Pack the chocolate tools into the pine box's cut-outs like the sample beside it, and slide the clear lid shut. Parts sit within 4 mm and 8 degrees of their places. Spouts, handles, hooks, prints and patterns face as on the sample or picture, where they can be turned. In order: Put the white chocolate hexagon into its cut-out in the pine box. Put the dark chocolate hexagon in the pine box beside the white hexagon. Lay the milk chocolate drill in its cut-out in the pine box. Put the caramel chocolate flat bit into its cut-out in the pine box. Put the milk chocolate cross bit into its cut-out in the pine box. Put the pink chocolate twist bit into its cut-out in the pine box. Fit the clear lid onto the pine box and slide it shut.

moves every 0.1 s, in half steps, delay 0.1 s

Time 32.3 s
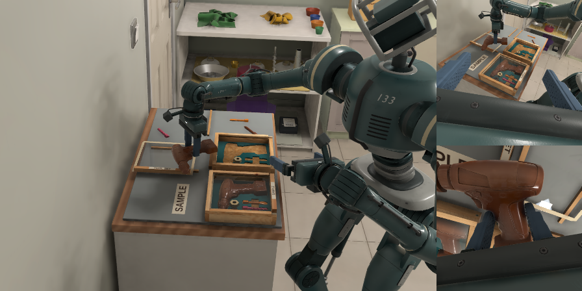C531 R484734636499600501453499588047e537692683 L546669521465526590594510534110e627696472

R572506559500518498500e553406584
R563504551498516498500e537360568
R553504536498512498500e512326535
R544502527500510498500
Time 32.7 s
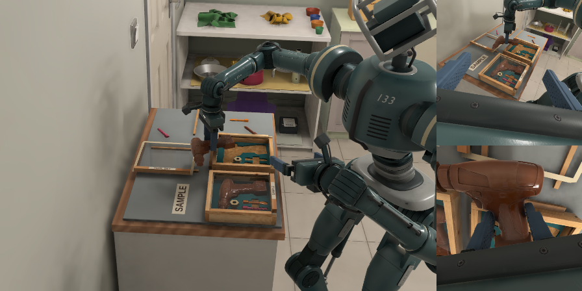C531 R498735648499600500465500594047e548672701 L546669521465526590594510534110e627696472

R542502529500512498500
R549504538500512498500
R565504550500516500500
R578506559500520500500
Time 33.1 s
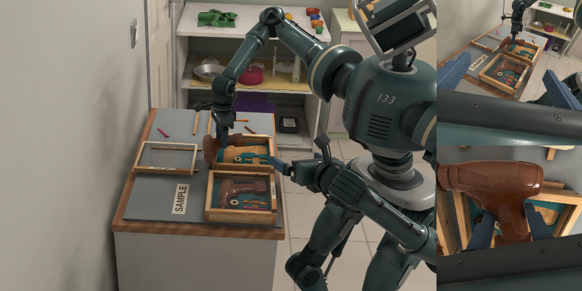C531 R510736656500600500475500597047e551636700 L546669521465526590594510534110e627696472

R580506558500520500500
R571506552500516500500
R553506540500512498500
R533502524
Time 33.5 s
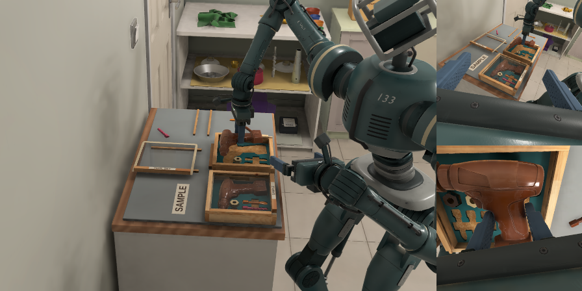C531 R524738666500600500486500599047e557624698 L546669521465526590594510534110e627696472

R515500510500502500500
hold
hold
R500518500500502500500
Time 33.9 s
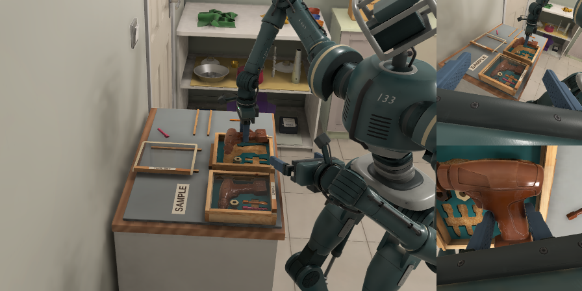C531 R527738669500600500488500599047e559621697 L546669521465526590594510534110e627696472

R498536500498502502500
R498542500
R500536500498500502500
R502526500
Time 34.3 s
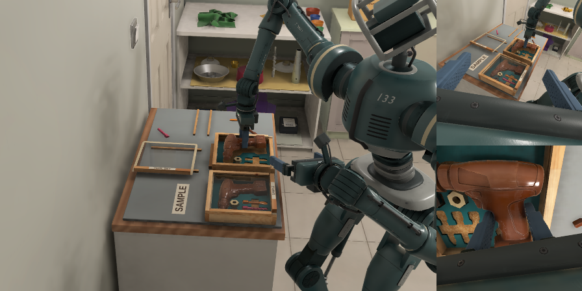C531 R527745669499600499489501599047e556626698 L546669521465526590594510534110e627696472

R504516500
R504510500
R502508500
R500506500
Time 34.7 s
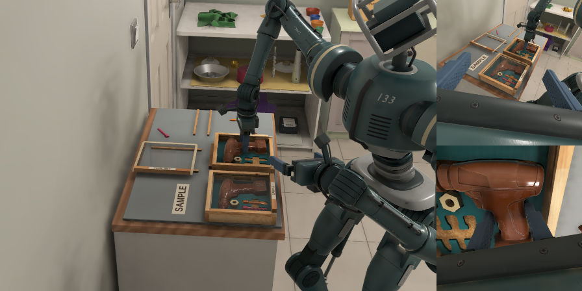C531 R527749669498600499489501599047e554630699 L546669521465526590594510534110e627696472

R500504500
hold
hold
R502502500500500500510
R502502500500500500504
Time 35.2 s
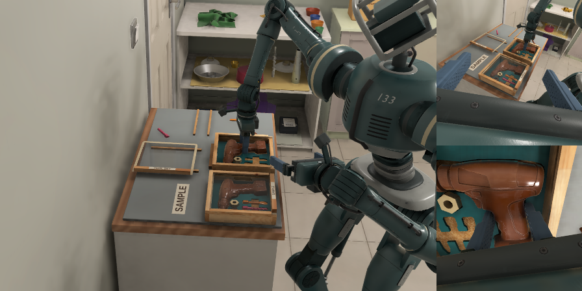C531 R527750669498600499489501599047e554631700 L546669521465526590594510534110e627696472

hold
R500502500
R500494500
R500484500
